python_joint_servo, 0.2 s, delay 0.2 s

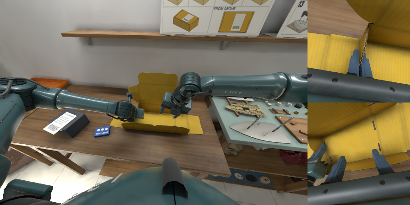R joints 97 27 -101 109 -100 66 -90, 448 -15 109, 26 22 -94, -5 -97 -24, 60. L joints 87 44 -113 116 -143 63 -90, 496 161 18, 59 -2 -81, -3 -100 1, 3. Torso joints 292. Base. Head 8 42. Camera 110 11 477, 74 10 -67, 14 -99 0
right.servo_j([1.696, 0.469, -1.754, 1.910, -1.747, 1.159, -1.570])
right.gripper.move(0.060)
left.servo_j([1.518, 0.766, -1.967, 2.031, -2.495, 1.107, -1.563])
left.gripper.move(0.003)
torso.move(0.292)
base.move(0.000, 0.000, 0.000)
head.move(0.138, 0.734)

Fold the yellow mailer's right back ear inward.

right.servo_j([1.687, 0.494, -1.747, 1.867, -1.712, 1.167, -1.556])
right.gripper.move(0.100)
left.servo_j([1.487, 0.761, -1.985, 2.013, -2.527, 1.092, -1.548])
left.gripper.move(0.000)
torso.move(0.291)
